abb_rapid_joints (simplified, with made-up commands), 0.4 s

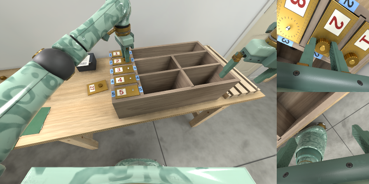R joints 100 74 -71 114 -132 135 3, 427 -373 237, 0 1 -100, -21 -98 -1, 110. L joints 90 4 -57 55 116 -140 -145, 617 65 182, -1 -1 -100, 88 47 -1, 28. Torso joints 261. Base. Head 0 54. Camera 172 0 499, 58 0 -81, 0 -100 0
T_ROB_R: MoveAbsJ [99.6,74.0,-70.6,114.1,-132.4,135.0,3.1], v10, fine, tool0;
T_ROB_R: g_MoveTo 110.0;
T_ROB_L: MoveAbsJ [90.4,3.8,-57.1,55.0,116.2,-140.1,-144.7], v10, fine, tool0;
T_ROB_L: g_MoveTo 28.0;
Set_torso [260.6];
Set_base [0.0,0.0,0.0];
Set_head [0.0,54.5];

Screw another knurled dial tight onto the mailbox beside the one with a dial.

T_ROB_L: MoveAbsJ [88.8,2.4,-53.2,54.6,115.1,-143.7,-164.9], v40, fine, tool0;
T_ROB_L: g_MoveTo 21.4;
Set_base [0.2,0.1,0.0];
